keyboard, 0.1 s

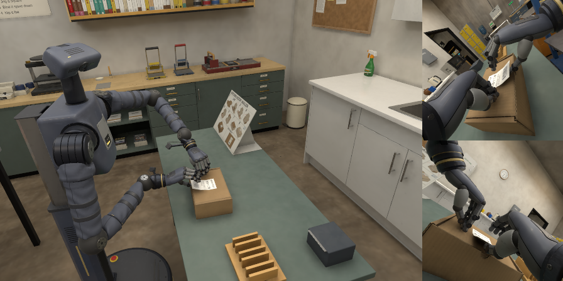R -120 749 1020, 76 64 15, 63 -77 12, 32, tips 15 23 125, 21 70 126, 4 70 125, -13 70 122, -27 73 109. L -100 771 1097, 19 94 -30, -48 35 80, 0, tips 15 -48 121, 22 -52 126, 4 -48 123, -13 -51 122, -27 -53 109. Base. Camera 1664, -3 47 88, 100 6 0

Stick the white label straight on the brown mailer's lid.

R> x1 thumb 0 2 0 index 0 -1 0 middle 0 -1 0 ring 0 -1 0 little 0 -1 0
